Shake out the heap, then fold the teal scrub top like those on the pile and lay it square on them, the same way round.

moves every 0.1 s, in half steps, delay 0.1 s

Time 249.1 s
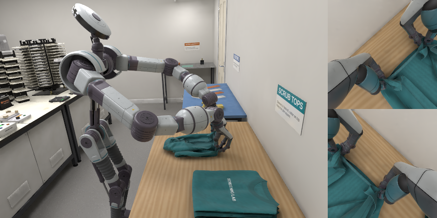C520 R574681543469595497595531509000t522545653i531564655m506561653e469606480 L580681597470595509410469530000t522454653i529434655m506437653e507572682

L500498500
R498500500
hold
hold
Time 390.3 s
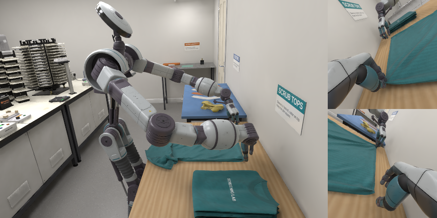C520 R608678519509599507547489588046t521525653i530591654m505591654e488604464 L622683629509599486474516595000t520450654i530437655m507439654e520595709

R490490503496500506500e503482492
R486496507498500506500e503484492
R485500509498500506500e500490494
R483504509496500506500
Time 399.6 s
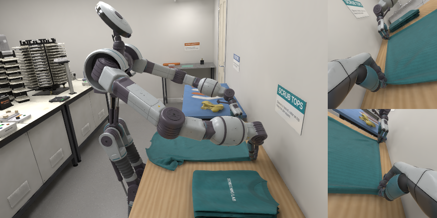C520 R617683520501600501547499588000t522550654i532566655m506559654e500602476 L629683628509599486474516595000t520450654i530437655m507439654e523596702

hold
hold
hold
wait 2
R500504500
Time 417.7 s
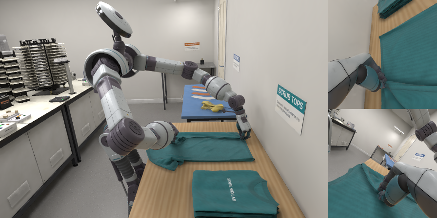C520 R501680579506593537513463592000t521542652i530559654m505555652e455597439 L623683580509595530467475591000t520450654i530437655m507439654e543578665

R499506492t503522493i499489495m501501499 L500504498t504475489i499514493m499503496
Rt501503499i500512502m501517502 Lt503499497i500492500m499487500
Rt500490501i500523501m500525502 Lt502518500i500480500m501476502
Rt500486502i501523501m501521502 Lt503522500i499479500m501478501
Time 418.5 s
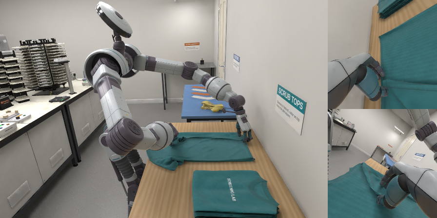C520 R500681578506593537513463592036t521530653i530587655m506586655e454597439 L623683580508595530467475591037t522471653i530413654m506415654e543578664

Lt500498500
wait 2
R500488494 L500488496
R499476484 L499474492
R500458474 L497454488498500500500e505468510
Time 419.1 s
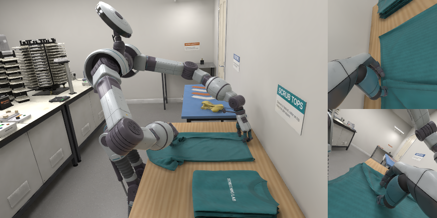C520 R500681578505593537513463592034t521531654i530585654m506585654e454597438 L623683580508595530467474591034t522469653i530415655m505415654e543578664

R500450468496500502500 L491444489494500500500e505464520
R504444464492502501500 L486436499488500501500
R510442467488504503500 L484432507484502503500
R510444469486504503500 L481434515482502505500
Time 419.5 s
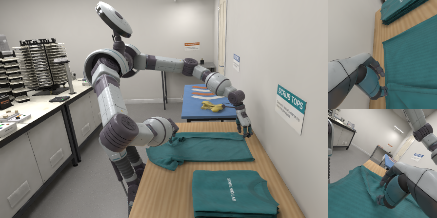C520 R501671571506594534514465593034t521531654i530585654m506585654e450589434 L622672577508596526467478592034t522469653i530415655m505415654e544572669

R512446469486502503500 L481436515482502505500
R510454475490502501500 L485444511484502503500e489484551
R507466480492502501500 L488460507488502503500e492488536
R503482488 L494480502
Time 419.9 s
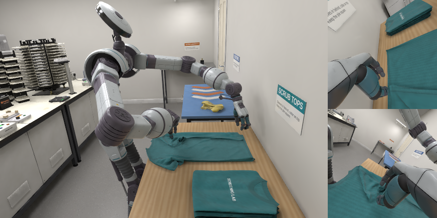C520 R503660565505597526517474595034t521531654i530585654m506585654e448581431 L618659580507599514468489594034t522469653i530415655m505415654e541569681

L500494502
R502500500
hold
hold
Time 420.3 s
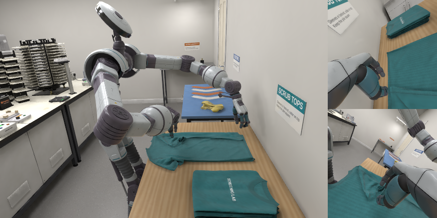C520 R503658563505597524517476596034t521531654i530585654m506585654e448580430 L617657580506599511469491595034t522469653i530415655m505415654e541568683

R513496485t500497499i500503500m500503500 L484498507498502502500t500502500i500498500m500498500
R530494466498502500500t500494499i500506500m500506500 L467496514496502502500
R552490445496504500500t500494500e493472490 L446494525494504500500
R565486432494506500500 L434490530494506500500t500501500
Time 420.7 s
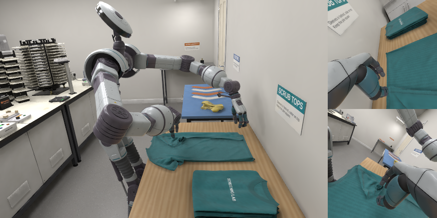C520 R506658560505597523518476596039t521528653i530588654m506588654e447578429 L614657581505599510470492595036t522470653i530413655m505413654e540568687

R573484425494506498500 L426490533494508502500e471490570
R573484423494504498500 L424488533494510504500e470490568
R573486423494504498500 L424490533494510502500e466494566
R575486425494506500500 L422494531494508504500e466500564
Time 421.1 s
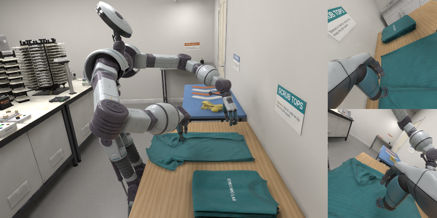C520 R520655546506598520521479596046t521524653i530591654m506591654e445573428 L600654587506600505475496597038t521471653i530413655m505413654e534566700

R580490435494506500500 L421494517494508504500e471498550
R585496451494508502500 L414498498496508504500e480498533
R592502466494508502500 L407502476498510504500e491498515
R598508476494508502500 L404504462500510504500
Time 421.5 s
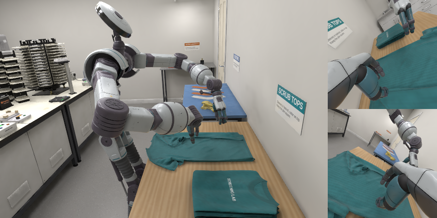C520 R536652533507598516525483595047t521524653i530591654m506591654e447572428 L583653590505600501481500598038t521471653i530413655m505413654e528566711

R597512482496508502500 L403508454500510504500
R599508482496510502500 L403506454500510502500
R597508482496510502500e562508528 L403504456500510502500e509504485
R597508484494510502500 L401504456500508504500e511506481
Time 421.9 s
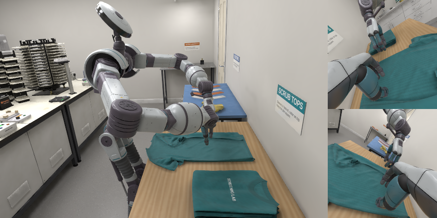C520 R556654528506599513530486594047t521524653i530591654m506591654e459575433 L564654581504600501487500599038t521471653i530413655m505413654e528567710

R599508484494510500500 L403504456500508504500e511510479
R599510482496508502500 L403506456500510504500e510520475
R599510482496508502500 L403504454498510502500e512522473
R597510482496510502500 L403504454498510502500
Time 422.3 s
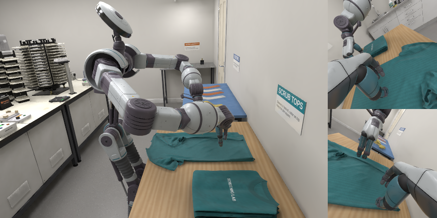C520 R575656525504599510536489592047t521524653i530591654m506591654e473577440 L544655572502600501494499600038t521471653i530413655m505413654e531569706

R597512484494510502500 L401506456500510504500
R595508482494508500500 L405504454500510504500
R583512487494508500500e555504544 L415510444500508502500
R561524490e544506539 L428520433500506502500
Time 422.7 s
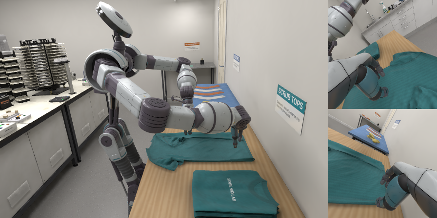C520 R595657522503600508542492590047t521524653i530591654m506591654e486580449 L525656562501600500500500600038t521471653i530413655m505413654e533575699

R542530495496504500500 L443528418500506502500
R532530494496504500500 L454532409498506500500
R524536498 L456536407498506500500e514550401
R524534498496502500500 L458534407e510546400
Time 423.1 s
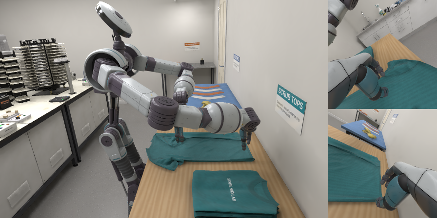C520 R605662520502600505545495589047t521524653i530591654m506591654e493582456 L512662547500600500505500600038t521471653i530413655m505413654e537584682

R524532500496502500500 L458532407500504500500
R526530500496502500500 L456534407498506500500
R524534500 L456536407
R524532498496502500500 L458534411498504500500
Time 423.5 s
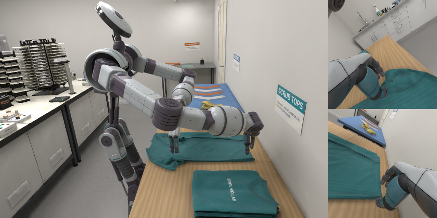C520 R610669520501600503546497589047t521524653i530591654m506591654e498585462 L504669528499600501508499600038t521471653i530413655m505413654e539593661

R520526497 L467526426e491528419
R514518499498502500500 L475520446498504498500
R506510500 L488510471498502498500
R502504500 L495504492
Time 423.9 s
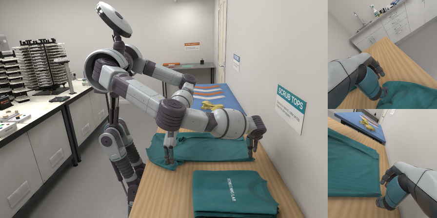C520 R615675520501600502547498588047t521524653i530591654m506591654e501588467 L497674512500600500511500599038t521471653i530413655m505413654e537599645

hold
L500500502
hold
R500504500 L500504500
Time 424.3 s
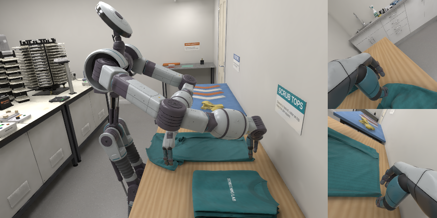C520 R615675520501600501547498588047t521524653i530591654m506591654e501589467 L496675511500600500511500599038t521471653i530413655m505413654e537600643

R500512502 L500512500
R498522504 L500522500
R495532508e503510510 L500530500
R498534506 L500536500
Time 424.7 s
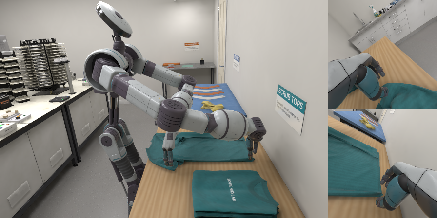C520 R614677520501600502547498588047t521524653i530591654m506591654e501590468 L496677511500600500511500599038t521471653i530413655m505413654e536601643

R498536504 L502540500
R498534500 L500536500
R498528500 L500528500
R502514500 L500516500
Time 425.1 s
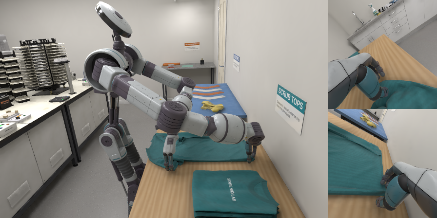C520 R614685521501600501547498588047t521524653i530591654m506591654e502593471 L496685511500600500511500599038t521471653i530413655m505413654e534605643

hold
L500502500
Rt500501500
Rt500501500i500500501
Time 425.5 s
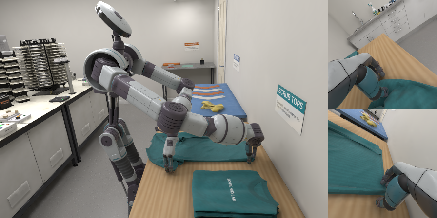C520 R614685521501600501548498588047t521524653i530591654m506591654e502594472 L496687511500600500511500599038t521471653i530413655m505413654e533607643

hold
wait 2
Rt500502500 L504498498
hold
hold
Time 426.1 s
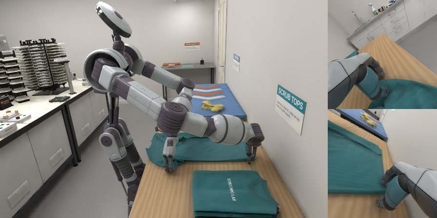C520 R614685521501600501548498588047t521524653i530591655m506591654e502594471 L496687511500600500511500599038t521471653i530413655m505413654e533607643

hold
Rt500503499i500497499m500499500 Lt500499500i500502500
Rt500506500i500494500m500496501 Lt500496500i500505500m500504500
R500510502i500494500m500496500 Li500506500
Rt500505500i500495500m500495500 L502500500t500496500i500506500m500504500
Rt500505500i500493500m500495500 Lt500496500i500506500m500504500
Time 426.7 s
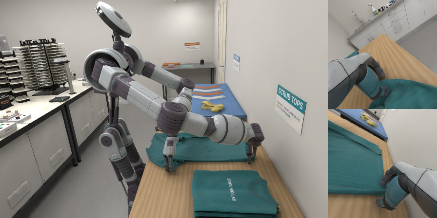C520 R614685521501600501548498588041t521526653i530587655m506588655e502594471 L496687511500600500511500599032t522468653i530417655m505415654e533606643

Rt500506500i500493500m500495500 Li500506500m500504500
Ri500494500m500495500 Lt500497500i500506500m500504500
Rt500507500i500493500m500495500 Lt500497500i500506500m500505500
Rt500508499i500493499m500495500 Lt500496500i500506499
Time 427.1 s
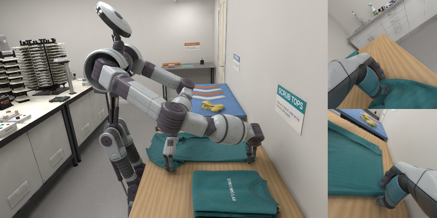C520 R614685521501600501548498588033t521528654i530581655m506582654e502594472 L496687511500600500511500599022t522465653i530424655m505420654e533606643

Rt500508499i500493499m500495500 Lt500496500i500506499m500505500
Rt500508499i500493499m500495500 Lt500496500i500506500m500505500
R500510502m500495500 Lt499496500m500505500
Rt500507500i500495500m500495500 Lt499496500i500504500m500505500
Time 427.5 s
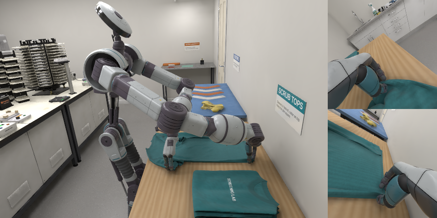C520 R614685521501600501548499588023t521532654i530574655m506576654e502594472 L496687511500600500511500599012t522460653i530431654m505426654e533606643

Rt500507500i500495500m500495500 Lt500495500i500506500m500505500
Rt500508499i500495500m500495500 Lt500495500i500506499m500505500
Rt500509499i500494500m500495500 Lt500495500m500505500
Rt500509499i500494500m500495500 Lt500495500m500505500
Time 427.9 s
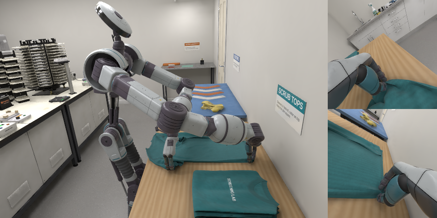C520 R614685521501600501548499588013t521536654i530569655m506570655e502594472 L496687511500600500511500599002t521456653i530436655m505432654e533606643

Ri500494500m500495500 Lt500498499m500505500
Rt500506500i500495499m500495500 Lm500505500
Rt500506500i500496499m500495500 Lt502484495i500507497m501503498
Rt500504500m500496500 Lt504470490i499515494m501506496
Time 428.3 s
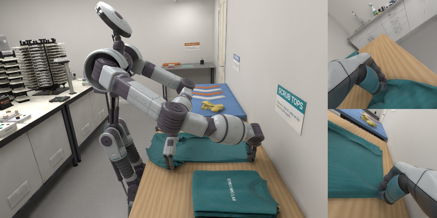C520 R614685521502600501548498588001t521543654i530563655m506565655e502594472 L496686511500600500511500599000t520458654i530440654m505437655e533606643

Rt501514496i499491497m500496498 Lt505459483i498522489m501509494
Rt503527490i498482492m501491495 Li498523489
Rt505539482i498473487m501487492
Rm501488493 Lt507465484
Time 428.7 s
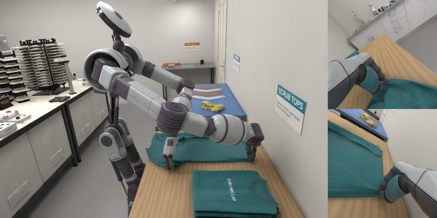C520 R614685521501600501548498588000t520544654i528563655m506562654e502594471 L496686511500600500511500599000t519451653i530441654m505438653e533606643

hold
hold
R498508504 Lt508465484
R498508506
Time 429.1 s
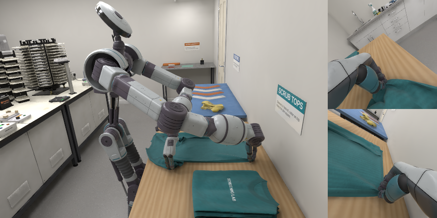C520 R614685521502600501548498588000t521545654i530563655m506559653e502594472 L496687511500600500511500599000t517451653i530442653m505438653e533606643

L502500502
hold
R498508504 L502502502
R498508506
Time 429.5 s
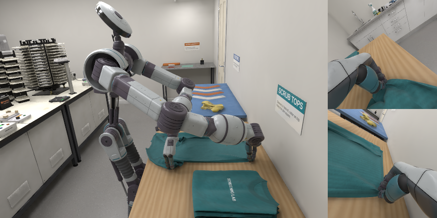C520 R614685521502600501548498588000t521545654i530563655m506559653e502594472 L496686511500600500511500599000t517451653i530442653m505438653e533606644

hold
R500508506
hold
L500500502
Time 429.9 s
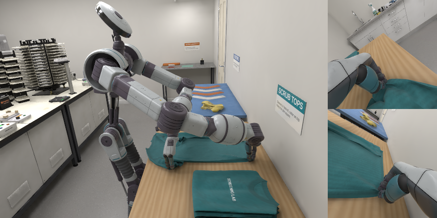C520 R614685522502600501548498588000t521545654i530563655m506559653e502594472 L496687511500600500511500599000t517451653i530442653m505438653e533606644

R500508504
hold
L502502500
hold
